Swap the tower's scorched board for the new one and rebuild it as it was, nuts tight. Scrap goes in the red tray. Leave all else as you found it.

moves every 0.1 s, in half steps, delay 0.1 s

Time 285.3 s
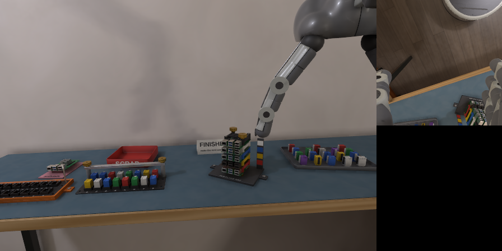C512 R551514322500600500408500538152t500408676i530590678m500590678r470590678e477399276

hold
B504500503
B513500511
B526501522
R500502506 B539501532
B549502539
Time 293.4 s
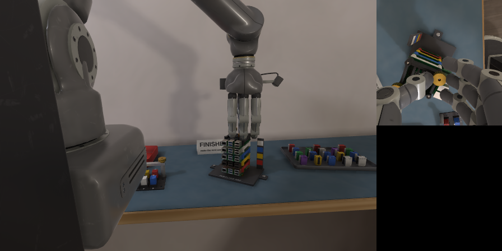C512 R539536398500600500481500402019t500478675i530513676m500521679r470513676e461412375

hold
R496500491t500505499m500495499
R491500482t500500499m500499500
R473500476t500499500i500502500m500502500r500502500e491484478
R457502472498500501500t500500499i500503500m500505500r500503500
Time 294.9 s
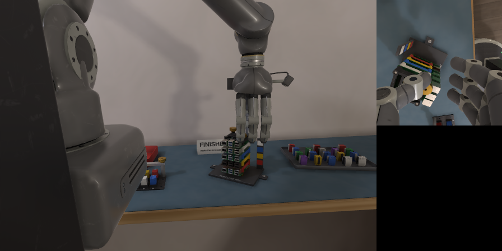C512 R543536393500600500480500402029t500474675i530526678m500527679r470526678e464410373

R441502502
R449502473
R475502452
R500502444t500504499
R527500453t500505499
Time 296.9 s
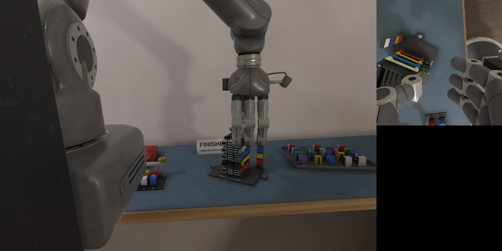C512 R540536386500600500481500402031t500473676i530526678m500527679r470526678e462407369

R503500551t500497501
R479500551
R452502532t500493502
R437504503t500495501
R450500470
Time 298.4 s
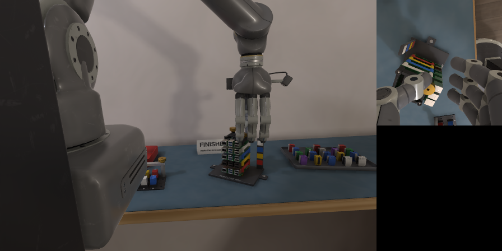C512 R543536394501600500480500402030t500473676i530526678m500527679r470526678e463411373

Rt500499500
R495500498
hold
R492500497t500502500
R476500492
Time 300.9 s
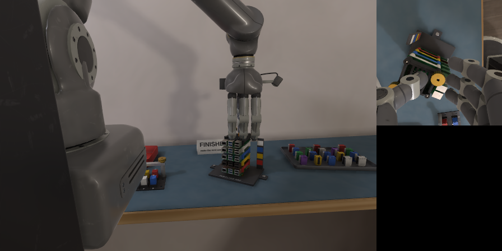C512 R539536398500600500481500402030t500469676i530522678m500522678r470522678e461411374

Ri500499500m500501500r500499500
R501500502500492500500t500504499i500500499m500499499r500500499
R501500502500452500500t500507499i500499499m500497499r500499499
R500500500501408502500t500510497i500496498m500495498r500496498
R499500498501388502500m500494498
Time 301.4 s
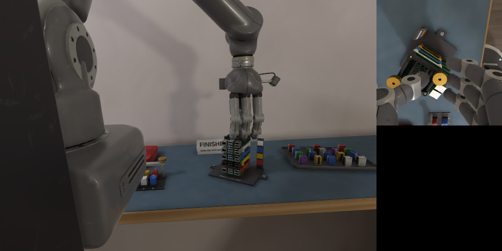C512 R539536399500600500506500400026t500472675i530519677m500522678r470519677e462410373

R500500500500386500500t500507498i500496499m500493498r500496499
R500498500500386500500t500505499i500497500r500497500
R500498500501386502500
R500500500501388502500i500498500m500493498r500498500
R498500501500390500500t500505499i500498500m500492498r500498500
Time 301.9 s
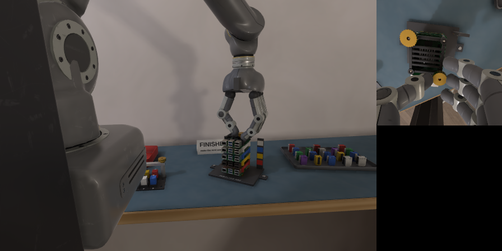C512 R539536398500600500592500460019t500478674i530514676m500521678r470514676e471405363

R498500501500390500500
R499500498501390502500m500491498
R499500498501392502500i500498500m500490498r500498500
R500500500501396502500
R498500501500396500500t500505499
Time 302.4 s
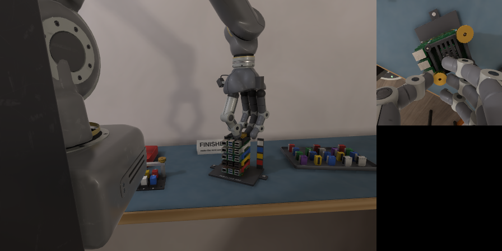C512 R539536398500600500580500560019t500479674i530512676m500521678r470512676e477403356

R497500499500396500500m500489497
R497502499500396500500t500506499i500499500r500499500
R499502498499396503500
R499502498499396503500t500506498i500499500m500489497r500499500
R497502499498396501500i500499500m500488497r500499500
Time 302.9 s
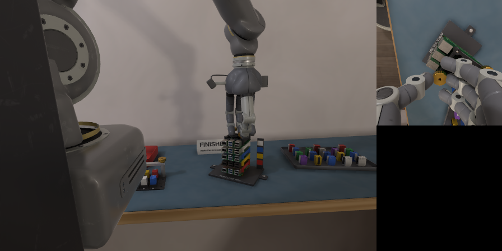C512 R539536398500600500493500600018t500479675i530511676m500521679r470511676e481402351

R499502498500396500500t500507498i500499500
R499502498501396502500i500499500r500499500
R499502498501396502500
R499502498500396500500
R499502498500396500500
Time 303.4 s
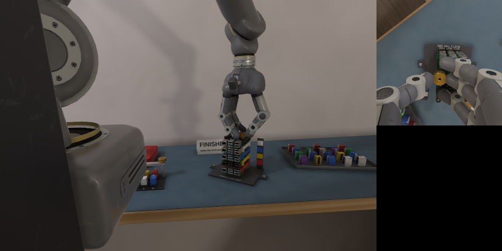C512 R539536398500600501412500547018t500479675i530509676m500520679r470509676e486402347

R499502498498396501500
R499502498498396501500
R500500500500418500500
R499494498500460500500
R499488498500490500500
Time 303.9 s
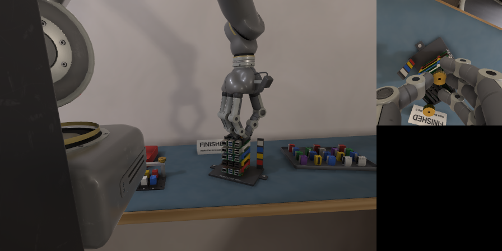C512 R539535399500600500407500463018t500479675i530509676m500520679r470509676e489402343

R500480500
R500476500500500500500i500499500m500487496r500499500
R500478500
R500484500
R500492500
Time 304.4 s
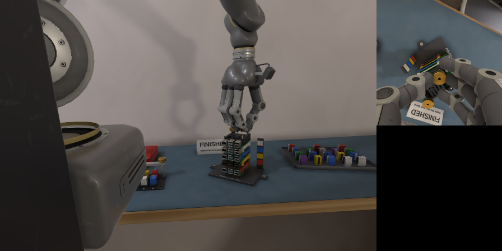C512 R539530398500600500408500461018t500479675i530509676m500520680r470509676e487400341

hold
hold
R504492499500512500500
R513484495500528500500
R534488489500552500500
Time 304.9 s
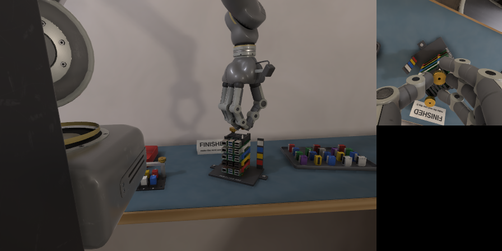C512 R540528398500600500405500467018t500479675i530508676m500520680r470508676e486400341

R555498481500576500500
R564514477500592500500
R562526478500602500500
R557534480499604498500t500507498
R553538482499604498500
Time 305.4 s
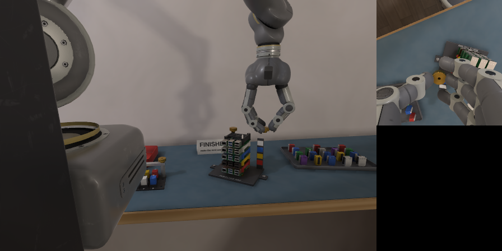C512 R555531393499600500411499546017t500479675i530508676m500519680r470508676e491403344

R549540483499606498500
R545542483499606498500t500507498m500488496
R541546484499606498500
R537552485501604497500t500506498m500489496
R534556487501604497500i500501500r500501500
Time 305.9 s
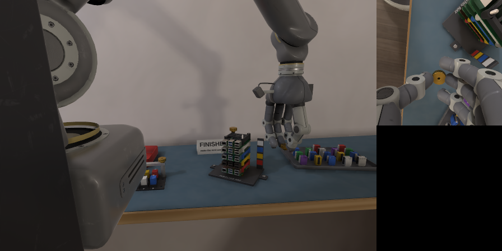C512 R568544388499600500493500600018t500478675i530508676m500519679r470508676e499411354

R531560490499604498500t500505498e518542553
R525566492499604498500e517548555
R517570493499598498500e517548549
R510560494501576497500t500508498i500499500m500489496r500499500e513540540
R504546499501550497500t500509497m500488496
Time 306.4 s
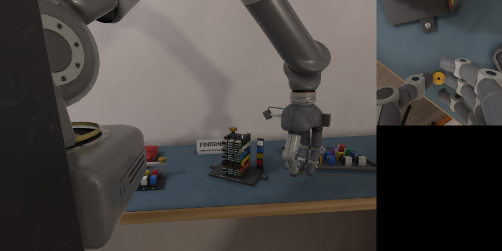C512 R575562386499600499578501563018t500478675i530509676m500519679r470509676e505423367

R500532500502526499500
R499522498i500499500r500499500
R499510498t500508498
Rt500506498m500489496
Ri500501500r500501500
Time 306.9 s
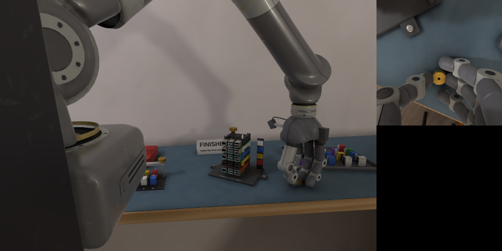C512 R575568385500600500587500549017t500478675i530508676m500519679r470508676e507428371

Rt500505498
Rt500503499m500492497
R498504501t500501500m500497499
Rt500499500m500501500
Rt500498500i500502500m500502500r500502500
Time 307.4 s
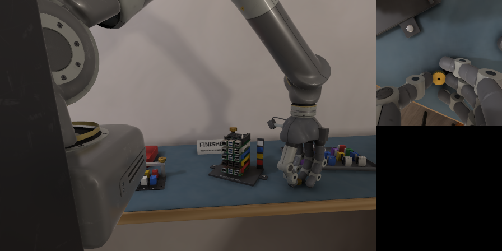C512 R575568386500600500587500549019t500477676i530509676m500519679r470509676e507428371

R500504500t500497500i500503500m500504500r500503500
Rt500496500i500505500m500505500r500505500
R500500500t500487500i500518501m500514500r500518501
R500488500t500477500i500524502m500523500r500524502
R498472501500502500500t500481500i500522502m500524499r500522502
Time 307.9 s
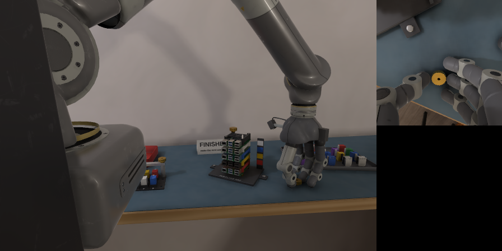C512 R575568385500600500587500549033t500470676i530519677m500526678r470519677e507428371

R496450501500518500500t500492500i500514501m500510499r500514501
R493430505498536501500t500501500m500500499
R484410515498558501500m500495500
R473396524500578500500
R458400536500588500500
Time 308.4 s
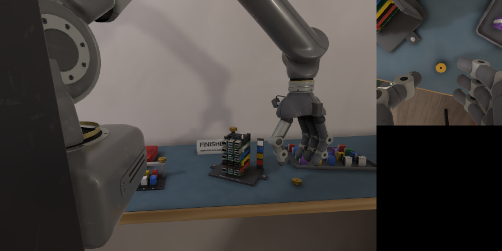C512 R572550388500600500599500516057t500459676i530537678m500539678r470537678e498421371

R447412544498592501500
R439428554498592501500
R433440558498592501500
R426452563500592500500
R419464568500590500500e413508530
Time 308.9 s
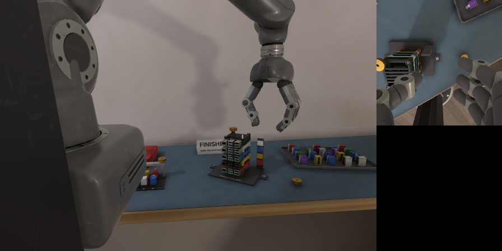C512 R557528401500600500575500434055t500460676i530537678m500538678r470537678e475413374

R419480568499582503500e417518535
R424498564501570502500
R441512551500556500500
R464520529498536501500
R484520515500518500500
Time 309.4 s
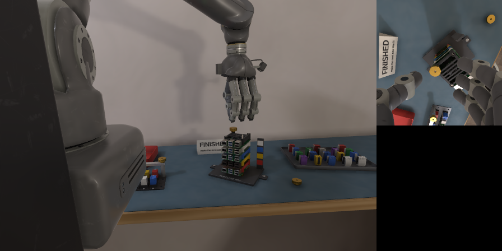C512 R537526417500600500518500402055t500460676i530537678m500538678r470537678e454418382

R497512503
R499504498501500502500
R500500500
R501500502500500500500
hold
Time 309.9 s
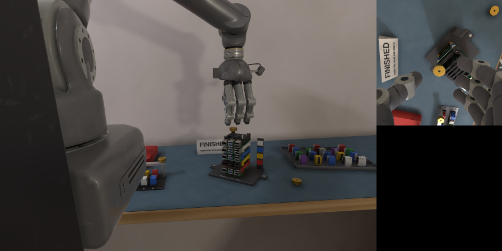C512 R536529418500600500513500401055t500460676i530537678m500538678r470537678e452420385

hold
R500508500t500507500i500493500m500494500r500493500
R500518500t500512500i500488500m500489500r500488500
R500526500t500512500i500488500m500489500r500488500
R500530500t500512500i500487500m500489501r500487500
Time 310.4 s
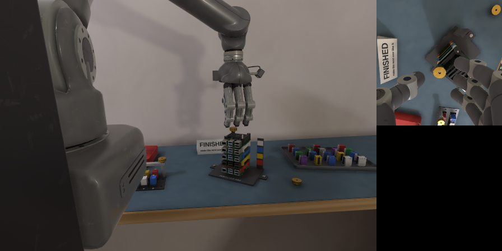C512 R536531418500600500513500401042t500466676i530530678m500531678r470530678e452421385

R499526498t500512500i500489500m500489501r500489500
R499518498t500510500i500494500m500490500r500494500
R500510500t500505500i500495500m500494500r500495500
R500504500500492500500t500501499i500499499m500498499r500499499
R500504500500450500500t500505498i500497499m500495498r500497499
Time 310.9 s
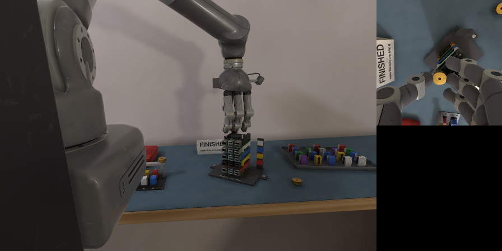C512 R536536418500600500514500401021t500478676i530518678m500522679r470518678e453423388

R500502500500406500500t500509496i500496498m500493497r500496498
R499500498500388500500t500510496i500495498m500492497r500496498
R499500498500384500500r500496499
R499498498500384500500
R499498498498392501500i500499500m500492498
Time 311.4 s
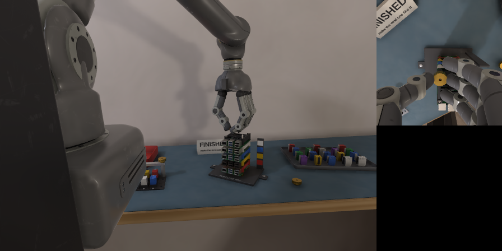C512 R536537418500600500587500451018t500480675i530513676m500521678r470513676e461415380

R500498500500434500500t500508498
R500498500501478502500
hold
Ri500499500m500490497r500499500
R502500499t500506498m500492498
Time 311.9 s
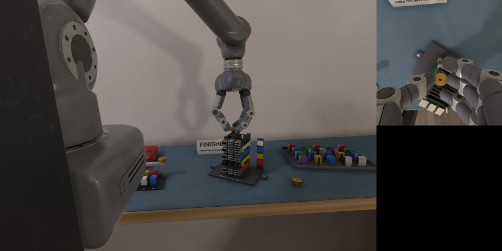C512 R536536418500600500600500490018t500480675i530513676m500522679r470512676e466412375

R510500498t500502499m500497499
R519498495t500499500i500501500m500501500r500501500
R525498477t500499499i500503500m500503500r500503500
R532500460t500500499i500505500m500506500r500505500
R547500467t500502498i500506500m500506500r500506500
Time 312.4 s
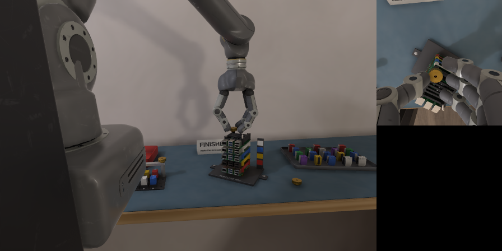C512 R538536415499600500600501490028t500471677i530513676m500522678r470513676e468412375

R560500489t500501498i500510501r500511501
R551502521i500509502m500502500
R531502541i500508502r500508502
R500500545t500499501r500504501
R476500542t500499501
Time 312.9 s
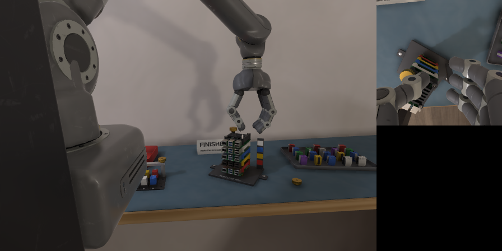C512 R550536418499600500599501490031t500472675i530525678m500527678r470525678e475416378

R456498524
R445500502i500501500
R452500471t500495502
R472502451t500493502
R506502444
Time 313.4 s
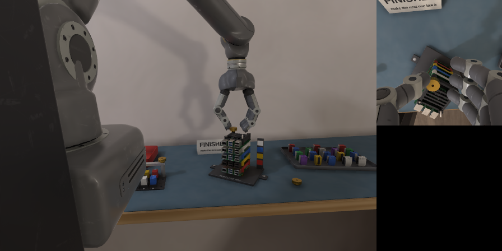C512 R539536420500600500599500490032t500471676i530526678m500527678r470526678e469414377

R534502455
R550500479e523512508
R555500502t500504499
R542500531t500506498
R521500550t500506498
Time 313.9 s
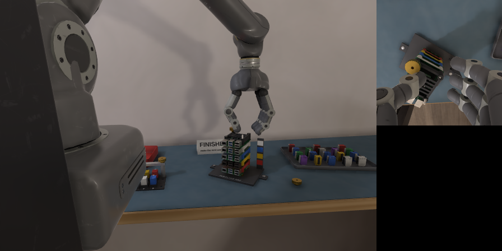C512 R548536413499600499600501490037t500467677i530526678m500527678r470526678e473414376

R488500552
R463500538t500501500
R451500511
R447500486t500497501
R461502461t500494502
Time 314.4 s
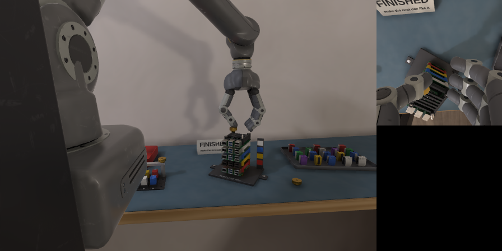C512 R542536423500600500599500490027t500477674i530526678m500527678r470526678e470417379

R486502441t500493502
R522502446
R546500463
R553500492t500502500
R551500516t500505499
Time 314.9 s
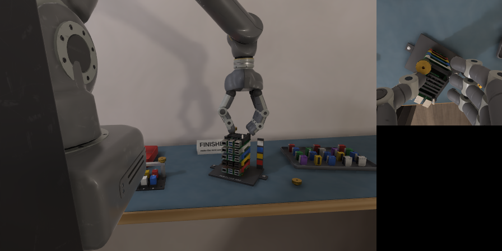C512 R544536412499600500599501490038t500465677i530526678m500527678r470526678e470412374

R534500543t500506499
R505502556t500505499
R474502544
R456498524
R447500497
